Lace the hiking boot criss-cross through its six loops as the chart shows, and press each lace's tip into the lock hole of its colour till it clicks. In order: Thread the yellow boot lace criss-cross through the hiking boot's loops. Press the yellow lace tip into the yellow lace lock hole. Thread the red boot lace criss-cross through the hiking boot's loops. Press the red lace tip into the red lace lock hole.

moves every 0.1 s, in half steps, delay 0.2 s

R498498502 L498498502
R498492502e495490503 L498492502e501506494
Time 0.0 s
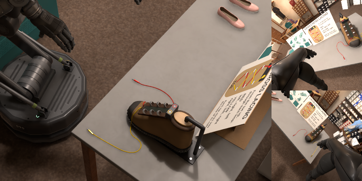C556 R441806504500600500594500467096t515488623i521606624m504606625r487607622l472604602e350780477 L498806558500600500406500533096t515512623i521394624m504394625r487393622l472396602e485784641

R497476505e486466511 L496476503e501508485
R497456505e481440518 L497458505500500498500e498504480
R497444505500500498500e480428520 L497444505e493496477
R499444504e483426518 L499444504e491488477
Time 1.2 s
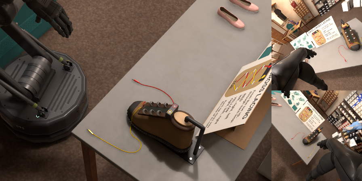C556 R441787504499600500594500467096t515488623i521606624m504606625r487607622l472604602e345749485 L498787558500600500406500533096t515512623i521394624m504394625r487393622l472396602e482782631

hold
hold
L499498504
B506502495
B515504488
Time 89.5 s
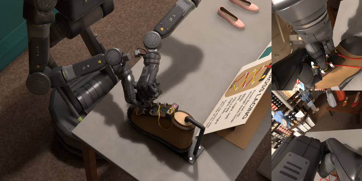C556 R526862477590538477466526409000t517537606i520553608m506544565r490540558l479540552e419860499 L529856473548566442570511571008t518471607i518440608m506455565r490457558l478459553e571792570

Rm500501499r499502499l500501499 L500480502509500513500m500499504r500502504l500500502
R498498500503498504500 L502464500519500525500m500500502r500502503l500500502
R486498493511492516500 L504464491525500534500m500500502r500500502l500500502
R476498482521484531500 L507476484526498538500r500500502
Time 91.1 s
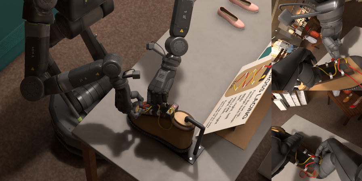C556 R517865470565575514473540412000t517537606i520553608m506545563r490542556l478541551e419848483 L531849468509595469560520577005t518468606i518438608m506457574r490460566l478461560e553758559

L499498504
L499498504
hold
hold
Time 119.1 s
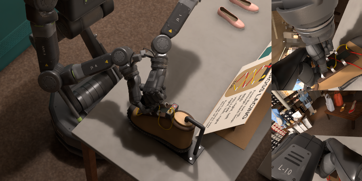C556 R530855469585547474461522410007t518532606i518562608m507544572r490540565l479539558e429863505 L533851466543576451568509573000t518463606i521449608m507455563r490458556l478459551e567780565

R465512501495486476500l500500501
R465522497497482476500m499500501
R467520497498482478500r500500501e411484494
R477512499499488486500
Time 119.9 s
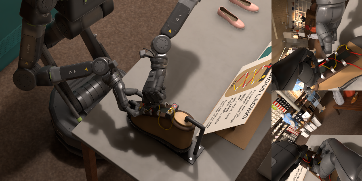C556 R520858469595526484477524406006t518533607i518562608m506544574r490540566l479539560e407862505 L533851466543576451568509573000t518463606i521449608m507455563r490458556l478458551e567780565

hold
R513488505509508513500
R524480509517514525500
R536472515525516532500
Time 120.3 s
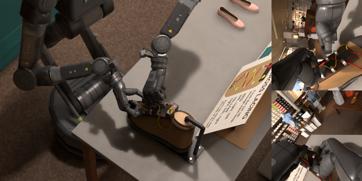C556 R521858469595527483476525406006t518533607i518562608m506544574r490540566l479539560e409862505 L533851466543576451568509573000t518463606i521449608m507455563r490458556l478458551e567780565

R534478516523514532500e614498487
R531488510515510522500e582494489
R523500501
R516508499
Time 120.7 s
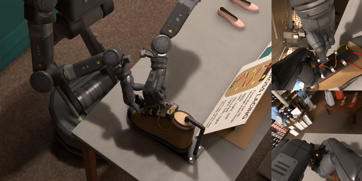C556 R527854471585548480461532413006t518533607i518562608m506544574r490540566l479539560e429863503 L533851466543576451568509573000t518463606i521449608m507455563r490458556l478458551e567780565

R510504498
R506502501
Rt499502500i500497500
Rt500504499i501495500
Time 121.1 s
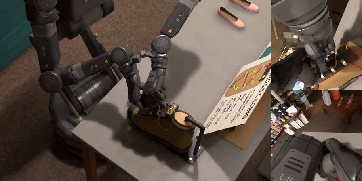C556 R530856471584550479460532414006t518533607i518562608m506544574r490540566l479539560e432862503 L533851466543576451568509573000t518463606i521449608m507455563r490458556l478458551e567780565

Rt500504500
Ri500495500
Ri500495500
Rt500501500i501495500
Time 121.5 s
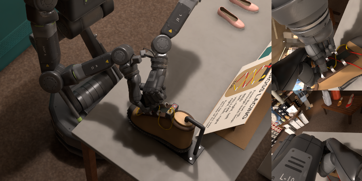C556 R530856471584550479460532414000t518536607i519558608m506544574r490540566l479539560e432862503 L533851466543576451568509573000t518463606i521449608m507455563r490458556l478458551e567780565

Rt500498499i500499499
Rt501503497i501496497m500500499r500501499l500500499
Rt501508495i501493495m500500497r500500497l500500497
Rt501511494i502491494l501500497
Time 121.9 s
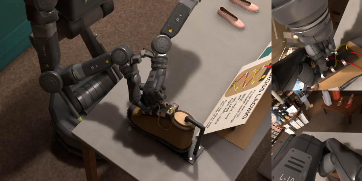C556 R530856471584550479460532414000t518536606i519555608m506544574r490540566l479539560e432862503 L533851466543576451568509573000t518463606i521449608m507455563r490458556l478458551e567780565

Ri502490495m500500497r500500497 Lt501495498i500504498
Rt501510495m500500497r500500497l501501497 Lt501498499i500501499
Ri501489494m500500497 Lt500501500i500499500
Rt501511494m500500497r500500497l500500498 Lt500502500i500499500
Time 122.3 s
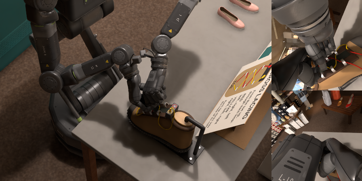C556 R530856471584550479460532414000t518537606i519553607m506544570r491540563l479539557e432862503 L533851466543576451568509573000t518463607i521449608m507455563r490458556l478458551e567780565

Ri502489494m500500497r499500497l500500498 Lt500502500i500498500
Lt500503500i500497500
Rt501512494i502489493m500500497r500501498l500501498 Lt500506500i500493500m500500502r500501501l500501501
Lt500507502i499492500m500501506r500503503
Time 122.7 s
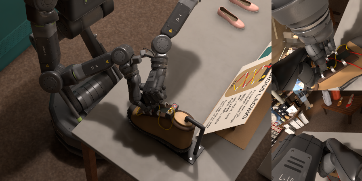C556 R530856471584550479460532414000t518538606i520552608m506544566r490540559l479540553e432862503 L533851466543576451568509573000t518465607i521447608m507455563r490458556l478458551e567780565

Lt500503500i498494500m500502507r500502506l501502505
Ri502489493m500501498r499501499l500501499 Lt500499499m500501507l501501504
L498494502502500502500t500497499m500500505r500500503l501502504
L498480502511500512500m500499504r500500502l500500504
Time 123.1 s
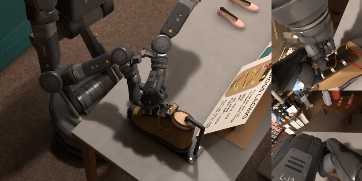C556 R530856471584550479460532414000t518538606i519552608m506544564r490541558l479541552e432862503 L533851466543576451568509573008t518470607i519438608m507457569r490460561l479460554e567780565

R498498502500498502500t501513493i502488492r500501499 L503464504517500523500i499500499r500500502
R499498506503494514500 L518462509513504534500r500500502l500500502e490430512
R498498511505488525500 L532472516504506538500r500500502e503450524
R499498515505482534500 L545480521498506541500r500500502e500454522
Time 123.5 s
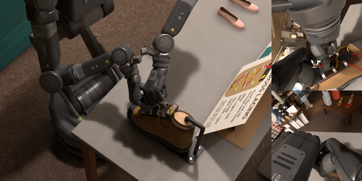C556 R530856471584551480460532414000t518538607i519552608m506545563r490542556l478542551e432862502 L533847466534584457567510573006t518468607i518438608m507456574r490460564l478461559e564769565

R499498515506482538500 L548480523498506539500e495458515
R500500512506482538500 L541480520499504535500e500476512
R504506509507482535500 L531488520500506531500e509496513
R504504507505488524500 L517492513e510506508
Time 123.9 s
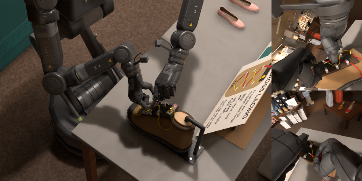C556 R529857473572569491463526411000t518538607i519552608m506545562r490542556l478542551e438858497 L541843470509589455565528570006t518468606i518438607m507456574r490460566l479461559e565762569

L506498507502502508500e503502504
Le500502498
hold
R498498500
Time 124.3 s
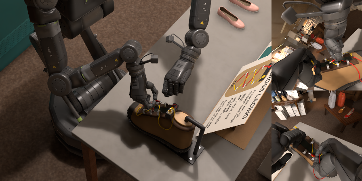C556 R529858475562579497466524409000t518538607i519552608m506545562r490542556l478542551e442856495 L543843472498590456563535569006t518468606i518438607m507456574r490460566l479461559e566762570

hold
L500498502
hold
L500498500
hold
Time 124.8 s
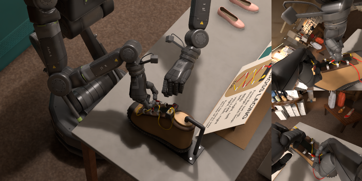C556 R529858474562578497466524409000t518538607i519552608m506545562r490542556l478542551e441856495 L543843472498590456563535569006t518468606i518438607m507456574r490460566l479461559e566762571

hold
L500498502
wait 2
R502498500496496509500
R504500497493494518500
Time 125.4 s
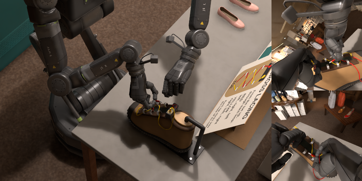C556 R529858474562578497466524409000t518538607i519552608m506545562r490542556l478542551e441856495 L544843471498590456563535569006t518468606i518438607m507456574r490460566l479461559e566762570

R505500495493494524500
R505500497493494524500
R505500497491496518500
R505500497492498510500
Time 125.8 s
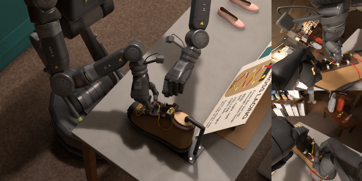C556 R530859473551586495467515407000t518538607i519552608m506545562r490542556l478542551e446853493 L544843471498590456563535569006t518468606i518438607m507456574r490460566l479461559e566762570

R507500496490500502500 L496500501497500496500
R512498498487504498500 L496502499496500493500
R514496497487506495500 L496506499496500493500
R514496499486506491500 L495506497496500491500
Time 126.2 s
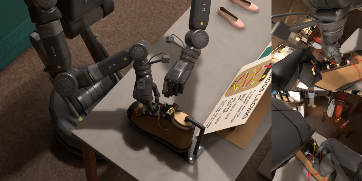C556 R531860472547588490466507406000t518538607i519552608m506545562r490542556l478542551e448852492 L543843471500589455564534569006t518468606i518438607m507456574r490460566l479461559e567763571

R512498498486510482500 L493512493493500487500
R510500500487516474500e492512512 L488516490490500482500
R510500500485520468500 L485518489489500478500
R508500500485520468500 L486518491489500478500
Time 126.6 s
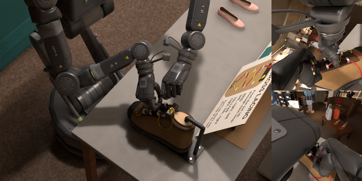C556 R535859471555581478460502408000t518538607i519552608m506545562r490542556l478542551e448853494 L542845469508587452567532567006t518468606i518438607m507456574r490460566l479461559e569768571

R506500501488516470500 L490520492489500478500
R506496501490512469500 L496524493489500478500
R506496501490508471500 L499526494489502478500
R504496501490506473500 L499524494492500479500
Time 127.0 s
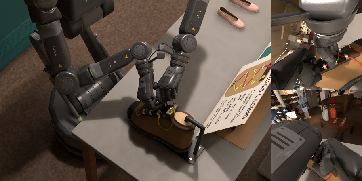C556 R537859470567565465450504413000t518538607i519552608m506545562r490542556l478542551e446857498 L541850467521581446571525565006t518468606i518438607m507456574r490460566l479461559e573781573

R502498500494504483500 L499516496493500487500
L500506498497500495500
R498498500500502498500
R498498502
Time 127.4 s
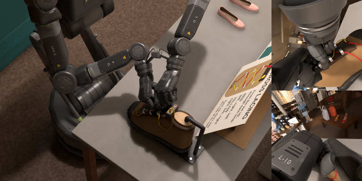C556 R538858470574555460449507415000t518538607i519552608m506545562r490542556l478542551e444858500 L541853466528577442574521564006t518467606i518438607m507456574r490460566l479461559e574789574

L498498502t499501500
Lt500496500i501505500
Lt500496500
Li500505500
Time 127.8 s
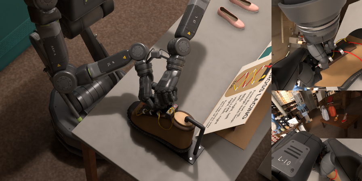C556 R538858470573555460448507415000t518538607i519552608m506545562r490542556l478542551e444858500 L542853466528577442574521564004t518467606i518439608m507456574r490460566l479461559e574789574

Lt500498500i500505500
hold
Lt500499500i501505500
Lt500498500
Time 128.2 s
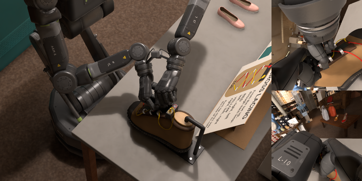C556 R538858470573555460448507415000t518538607i519552608m506545562r490542556l478542551e444858500 L542853466528577442574521564000t518463606i519446608m507456574r490460566l479461559e574789574

Lt500500499i500502499
Lt501495496i501505496m500500498r500499498l500499498
Lt501491494i502509494m500500497r500500497l501500497
Rt501511493i502490493m500500501r500501500 Lt501491495i502509494m500500497r500500497l501499497
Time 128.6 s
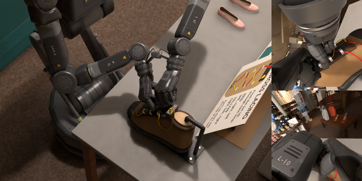C556 R538858470573555460448507415000t518538607i519552608m506545562r490542556l478542551e444858500 L542853466528577442574521564000t518462606i519448607m507456573r490460565l478461559e574789574

Rt501504496i501497496m500499505r500500503l500499501 Lt501489494i502510494m500500497r500500497l501499498
Rt500497499i499506499m500498508r500498508l501498506 Lm500500497r500500497l500500498
Rt500494501i499509500m500499510l500498505 Lm500500497r500500497l500500498
Rt500494501i498509501m500500508r500499503 Lm500500497r500500497l500500498
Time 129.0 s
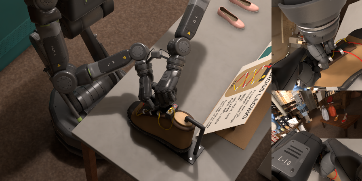C556 R538858470573555460448507415000t518538605i519554607m506543567r490541560l478540553e444858500 L542853466528577442574521564000t518462606i519448607m507456569r490460561l479460555e574789574

Ri499504501m500502505r500500502l500500502
Rt500499500i500501500m500501503r500500502 Lm500500497r500499498l500499498
Rm500501502l501500502
R495496503497500495500m500501502r500500501 L500492500496498493500m500500497r499499498l500499498
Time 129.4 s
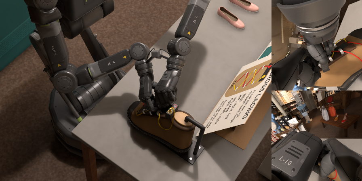C556 R538858470573555460448507415006t518532606i518562608m506543575r490540565l478539558e444858500 L542853466528577442574521564000t518462606i520448607m507456566r491460558l479460553e574789574

R487490507491500487500r500500501l500500502e477504497 L504484497490492482500
R480486510486500480500l500500501e465506497 L504478497484486471500
R478484513481500475500m500500499e459508500 L502474498482482463500m500499499r500498499l500499500
R478484511482494471500e449508498 L500472498484484462500
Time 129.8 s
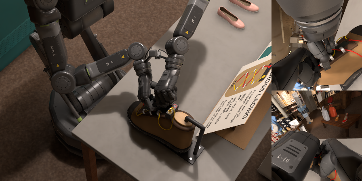C556 R536856471577548457448506415006t518532607i518562608m506544576r490540566l478539559e440859500 L543851465539570440573517566000t518462606i520448607m507456563r490459557l478459551e575795576

R476482503487484468500e432502485 L498472500486486470500
R476482495496476470500m500500499e421498481 L496476501
R482486489503472477500e424496487 L496480503500500500500
R487488486509470482500e429496494 L496482503506504511500
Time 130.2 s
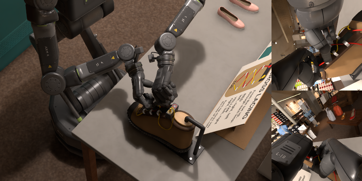C556 R532853471588528461458509410006t518532607i518562608m506544575r490540566l479539559e428860498 L544846465557555439569509572000t518462606i520448607m507455562r490457556l478458551e574801575

R491490486509468484500e434494497 L495482507509506516500
R492492489506474489500e449494498 L495486505507504515500
R493494495503486493500
hold
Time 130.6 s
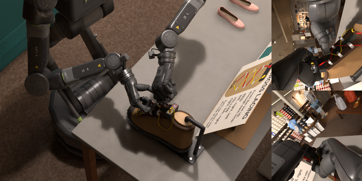C556 R531851469596519481478517404006t518532607i518562608m506544574r490540566l479539559e416859497 L543843465550562440570511570000t518462606i520448607m507455562r490457556l478458551e575795576

L501498504
hold
R504494501502502502500 Lt502487492i502512492m500500501
R525480503509512516500 Lt503481487i504517487
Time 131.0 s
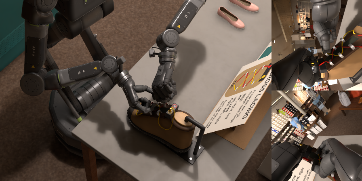C556 R530851469597518483480518404006t518532607i518562608m506544574r490540566l479539559e415859497 L543843466549563440570512570000t518462606i520448607m507455562r490457556l478458551e575794576

R546468505518518529500 Lt503480487
R550476506515514525500 Lt503480486i504518486
R537492503
R520502500 Lm500500499
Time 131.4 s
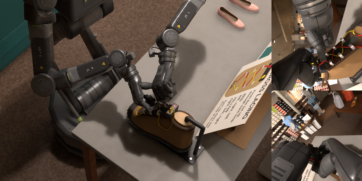C556 R537847469592532477469523408006t518532607i518562608m506544574r490540566l479539559e430859496 L543843466549563440570512570000t518461606i519448608m507455563r490457556l478458551e575794576

R510500498
R504500499e505496495
Rt500503500i500497500
Rt500505500i500495500
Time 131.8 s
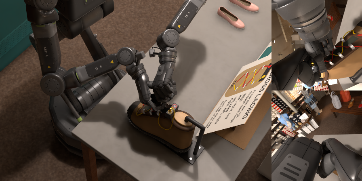C556 R540848468591534477468523408006t518532607i518562608m506544574r490540566l479539559e434858497 L542843466549563440570512570000t518461606i519448608m507455562r490457556l478458551e575795576

R500498502
Rt500499500i501495500
Rt500497500i501495500
Ri501495500
